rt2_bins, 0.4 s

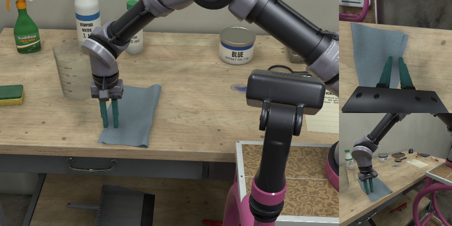R 485 523 914, 0 -2 -100, 2 100 -2, 17. Camera -622 314 1809, 79 3 -61, 5 -100 1

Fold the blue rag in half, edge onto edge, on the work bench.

0 128 128 133 128 128 128 183
